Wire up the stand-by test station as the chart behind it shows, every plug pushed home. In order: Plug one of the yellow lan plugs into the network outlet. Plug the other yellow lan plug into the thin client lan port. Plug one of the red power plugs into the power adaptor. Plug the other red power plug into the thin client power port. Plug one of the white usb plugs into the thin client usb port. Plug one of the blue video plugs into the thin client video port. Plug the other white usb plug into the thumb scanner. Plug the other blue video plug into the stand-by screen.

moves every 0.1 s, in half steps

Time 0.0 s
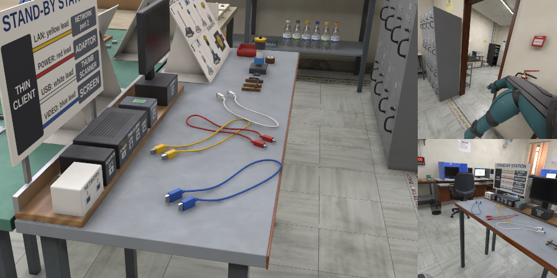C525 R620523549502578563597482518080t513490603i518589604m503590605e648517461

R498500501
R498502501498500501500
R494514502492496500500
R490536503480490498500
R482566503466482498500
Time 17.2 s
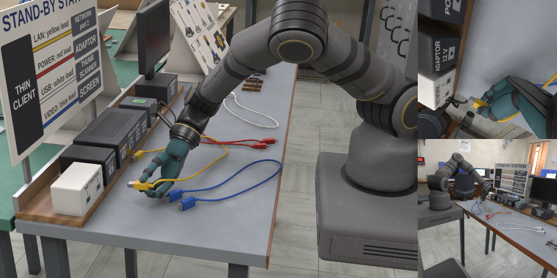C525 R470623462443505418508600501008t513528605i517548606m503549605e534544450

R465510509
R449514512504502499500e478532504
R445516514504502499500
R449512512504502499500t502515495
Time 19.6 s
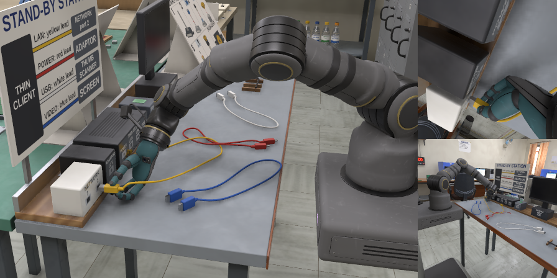C525 R455626465445509417510599504008t513528604i517549606m503550605e527554454

hold
hold
hold
Rt502515495i500488496m501496498
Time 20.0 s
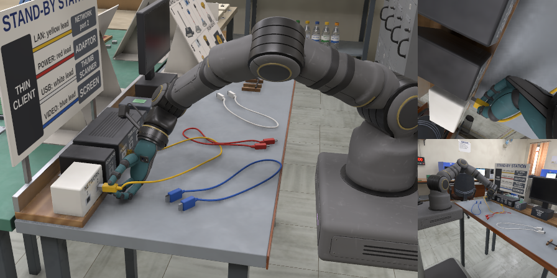C525 R454626465445509417510599504008t512528604i517548606m503550605e527554455

Rt502517494i500487495m501495498
Rt503518494i500486495
hold
Rt503521491i498484493m500493497
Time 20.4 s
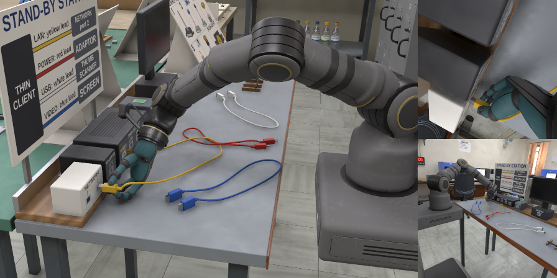C525 R454626465445509417510599504008t512529604i519548606m504550605e527554455

R496498499t504527488i497480491m500491496
Rt504528487i498480490
R493498498i499479490
R489498500
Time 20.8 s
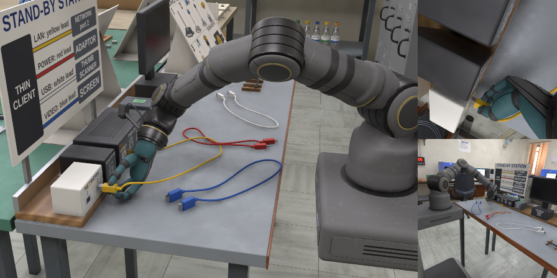C525 R454626465445509417510599504007t512529604i517548606m504550605e527554455

R485498499
R483498500t505527487
R483498500
R481496501
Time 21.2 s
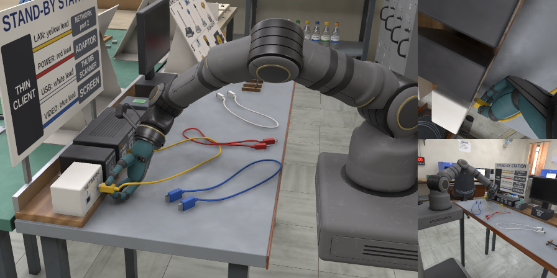C525 R452626465445509417510599504007t511529604i517548606m503550605e527555455

R479496501
R477496502
R479496501
hold
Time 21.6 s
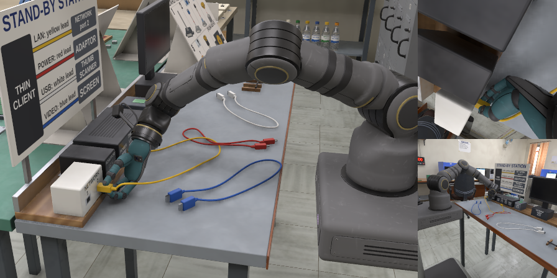C525 R451626466445510417511599504007t510530604i517549606m503550605e526556456

Rt507526488m500490495
hold
hold
hold
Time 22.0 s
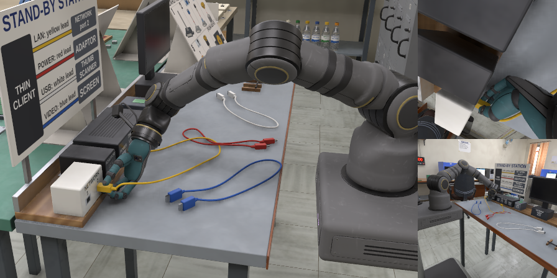C525 R451626466445510417511599504007t510530604i517549606m502550605e526556456

hold
R496498499t508526488
R504500501e501500491
R506500500
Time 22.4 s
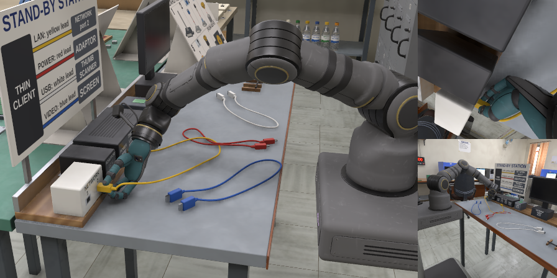C525 R451626466445509417510599504007t511530604i517549606m502550605e526556456

R506500500
hold
hold
hold
R501498502t505521492i499484493m501493497
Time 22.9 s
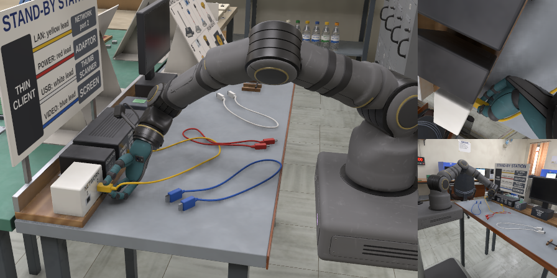C525 R452626466445509417510599504007t513529604i518548606m503550605e526556455

R499498503t501507498i500494498m500498499
R499496503t500499500i500501500m500501500
Rt500499500i499501500m500501500
R498494501t500499500i499502500m500502500
R501492504t500498500i500502500m500502500
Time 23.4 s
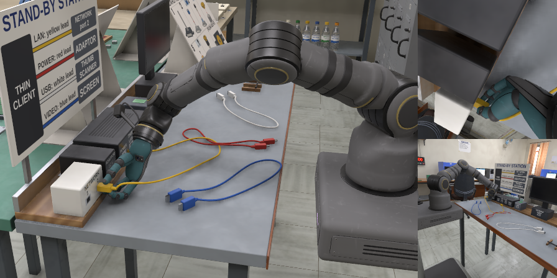C525 R451626466445509417510599504012t512527605i518552606m503553605e526556455

R512488517t500495499i500506499m500505499
R526482531t500494500i500508499m500508500
R542466544i500507498m501507499
R554454548504498501500i500503499
